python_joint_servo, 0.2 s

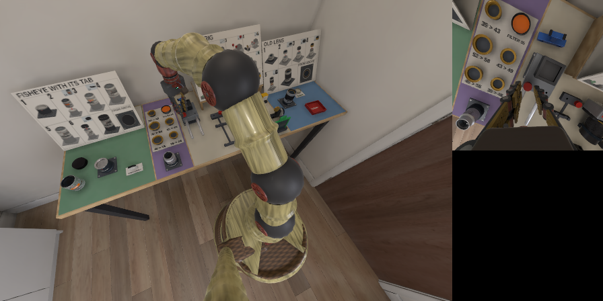R joints -17 20 21 72 0 68 -13, 655 197 124, 0 0 -100, 50 -87 0, 29. Torso joints 40. Base. Camera 40 172 713, 46 -16 -87, -33 -94 0
arm.servo_j([-0.303, 0.341, 0.369, 1.250, 0.002, 1.179, -0.219])
arm.gripper.move(0.029)
torso.move(0.040)
base.move(0.000, 0.000, 0.000)

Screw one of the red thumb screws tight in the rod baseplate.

arm.servo_j([-0.304, 0.345, 0.367, 1.246, 0.000, 1.183, -0.684])
